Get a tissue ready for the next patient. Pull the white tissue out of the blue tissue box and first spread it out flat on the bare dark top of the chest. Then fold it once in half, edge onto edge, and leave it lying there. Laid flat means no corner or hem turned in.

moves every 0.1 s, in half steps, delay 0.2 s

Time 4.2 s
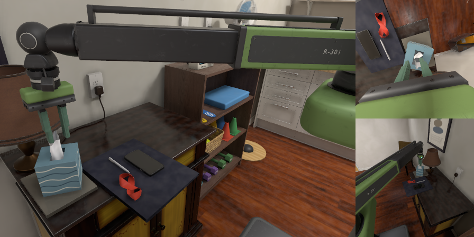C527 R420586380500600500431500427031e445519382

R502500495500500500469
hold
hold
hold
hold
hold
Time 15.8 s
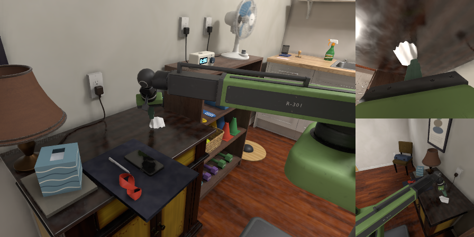C527 R473620489499588548401506488000e497561449

R504512502487500501500
R511508500492500499500
R518506499494500499500
R523506497492500499500
R526506496492500499500
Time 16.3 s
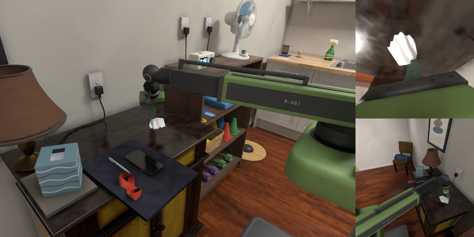C527 R473624495497594535400500492000e498561461

R528506495492500499500
R526506496491500500500
R519506497
R509504500496500500500
hold
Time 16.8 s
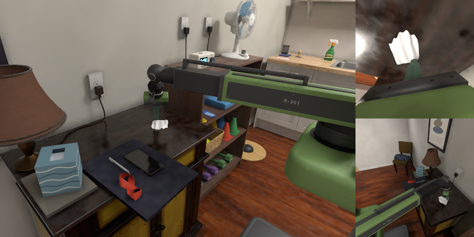C527 R478625494497595530400500492000e503561463

R500500500
hold
hold
R503504499490500498500
R507510499481500498500
R506514501470500498500
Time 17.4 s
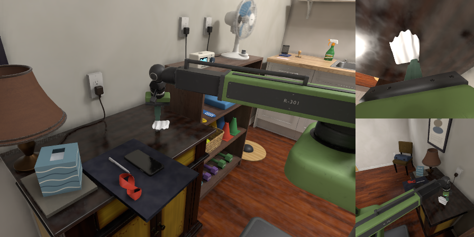C527 R480625494497596528400500492000e504561464

R506514501464500497500
R504510502464500497500
R502506501469500497500
R500502500487500499500
R500500500508500501500
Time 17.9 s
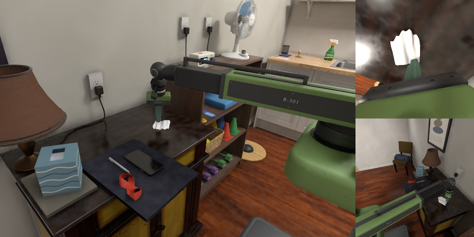C527 R481628494499599511400500492000e503561474

R500496500525500503500
R500492500532500501500
R500488500536500503500
R501482498536500503500
R506478487536500503500
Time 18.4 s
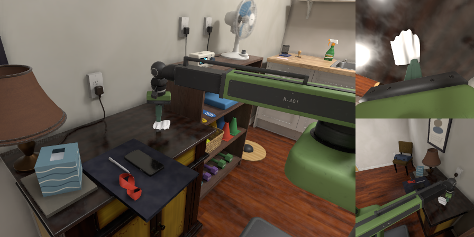C527 R481627494499599513400500492000e504561473

R510474474534500502500
R518478455525500503500
R523486445
R521494453506500501500
R514498469
